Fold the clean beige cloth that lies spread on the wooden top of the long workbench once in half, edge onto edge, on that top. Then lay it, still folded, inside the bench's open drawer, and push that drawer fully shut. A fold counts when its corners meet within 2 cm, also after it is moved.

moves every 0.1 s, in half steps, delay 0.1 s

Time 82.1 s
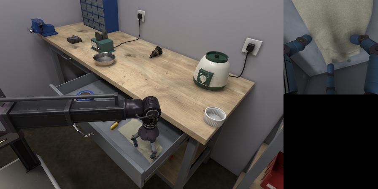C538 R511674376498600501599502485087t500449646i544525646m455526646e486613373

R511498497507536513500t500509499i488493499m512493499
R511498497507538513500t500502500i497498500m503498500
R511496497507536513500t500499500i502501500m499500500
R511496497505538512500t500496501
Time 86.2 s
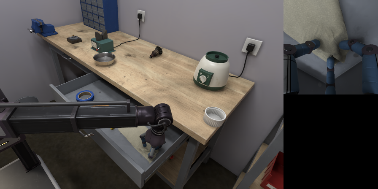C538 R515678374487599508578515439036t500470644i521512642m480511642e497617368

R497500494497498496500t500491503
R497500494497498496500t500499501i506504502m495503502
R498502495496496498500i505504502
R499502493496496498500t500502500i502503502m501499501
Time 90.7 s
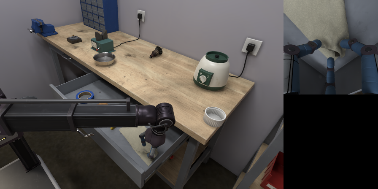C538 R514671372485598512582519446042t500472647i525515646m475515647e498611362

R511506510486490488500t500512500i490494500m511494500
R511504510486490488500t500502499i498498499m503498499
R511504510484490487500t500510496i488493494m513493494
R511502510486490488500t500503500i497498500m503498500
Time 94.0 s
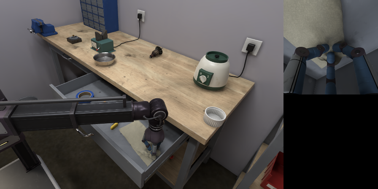C538 R517678375498600496589500454010t500488645i511507646m489507646e494617374

Rt500498502m499501501
hold
Rt500496501i503502500m497502500
R498500499i504502501m497503501
R496500498t500494501i505502501m496503501
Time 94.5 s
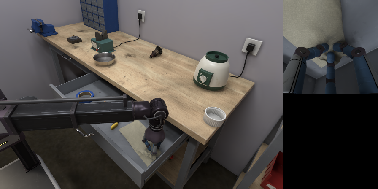C538 R517678374497600496589500454012t500487646i512507646m488507646e494616374

R493500496t500493501i505503500m495504501
R494500495t500492501i506503500m494504501
R494500495t500490501i507504500m493504500
R494500495t500491501i507504500m494503500
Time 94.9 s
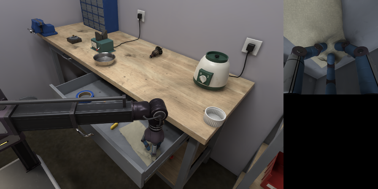C538 R516678374497600496589500454021t500482646i516509646m484510647e493616374

R493500496t500490501i507504501m493504500
R491500495501500498500t500490501i508505501m492504500
R491500495t500490501i507504501m497501500
R491500495t500489501i508506501m498501500
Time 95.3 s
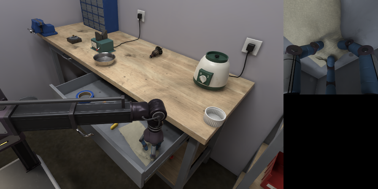C538 R515678373498600496589500454036t500474646i522512646m477514646e492616373

R493500496503500499500i507505501
R493500496t500490500i508506500m497502500
R493500496t500492501
R493500496t500492500i503502500m496503500
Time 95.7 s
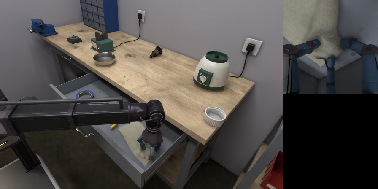C538 R514678372498600497589500454049t500466646i529517647m475514646e490616372

R493500496501500498500t500497500i499499500m502499500
R493500496t500500499i496497499m504497499
R493500496t500502500i499499500m496502500
R494500495503500499500t500500501i501501500m498501500
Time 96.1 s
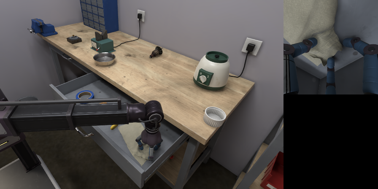C538 R513678372499600498589500454054t500461646i531518646m474515646e489616371

R494500495t500499501i503502501m495503501
R494500495i503502501m495503501
Rt500498500i503502500m494504500
Rm495503500
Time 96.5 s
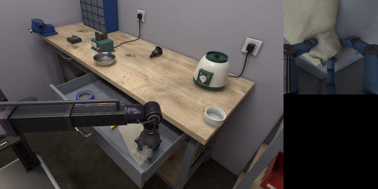C538 R512678371499600499589500454057t500462646i532519647m470517647e488616370

hold
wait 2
R500498500t500498501
R500488500e497488501
R500476500e497476501
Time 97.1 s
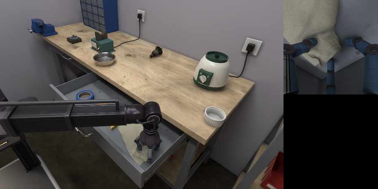C538 R512678371499600499589500454063t500460646i534520646m466520647e487616369

R500468500e497468501
R498470499t500501500e497472501
hold
R500494500
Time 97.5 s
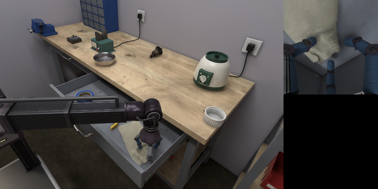C538 R512673371499600499589500454065t500459647i534520646m466520647e487612369

hold
hold
R497500501500494500500t500506499i496498500m504497500
R493500501499488502500t500512499i491495500m509495500
R489500503499484502500t500513500i490494500m510494500
